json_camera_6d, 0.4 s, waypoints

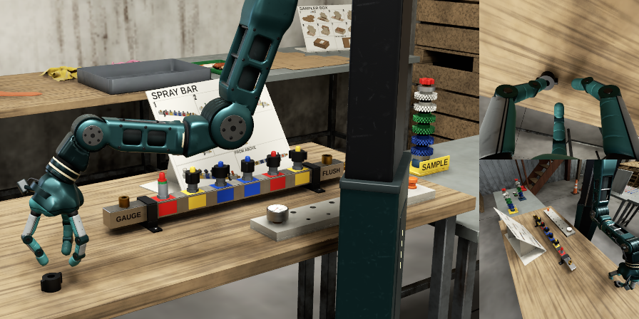R -340 181 1452, 0 96 29, 90 -13 42, 48, tips 0 -32 153, 28 16 153, -28 16 152. Base. Camera 647, 0 -96 -28
{"arm": {"position": [-0.340, 0.181, 1.452], "rotation": [-0.439, -0.257, 0.861, 0.899, -0.130, 0.419], "gripper": 0.048, "thumb": [0.000, -0.032, 0.153], "index": [0.028, 0.016, 0.153], "middle": [-0.028, 0.016, 0.152]}, "base": [0.000, 0.000, 0.000]}

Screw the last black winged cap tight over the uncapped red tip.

{"arm": {"position": [-0.356, 0.193, 1.434], "rotation": [-0.452, -0.254, 0.855, 0.892, -0.124, 0.435], "gripper": 0.048, "thumb": [0.000, -0.033, 0.153], "index": [0.028, 0.016, 0.153], "middle": [-0.028, 0.016, 0.153]}, "base": [0.000, 0.000, 0.000]}
